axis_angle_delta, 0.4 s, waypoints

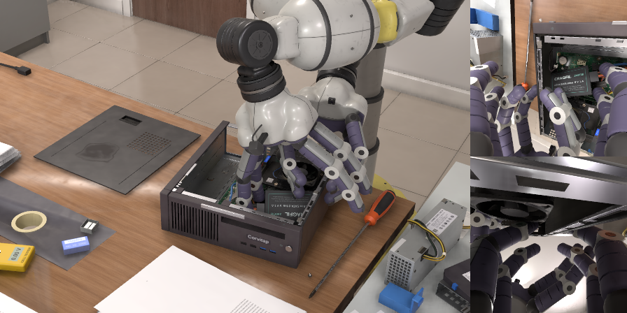R 895 362 104, 79 35 -50, -43 90 -5, 39, tips 29 -33 234, 29 32 234, -29 32 234, -29 -32 234. L 927 356 90, -14 35 -93, 23 -90 -37, 202, tips 30 116 234, 29 -115 234, -29 -115 235, -29 116 234. Camera 1924 924 930, -67 -50 -55, -61 79 2

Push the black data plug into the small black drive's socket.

right position: 0.0 0.0 0.0; gripper: 3.9; thumb: 0.0 0.0 0.1; index: 0.0 0.0 0.0; middle: 0.0 0.0 0.0; ring: 0.0 0.0 0.0
left position: -0.1 0.2 0.0; rotation: 0.69 0.70 -0.20 0.3; gripper: 20.1; thumb: 0.0 -0.2 0.0; middle: 0.0 0.0 0.0; ring: 0.0 0.0 0.0
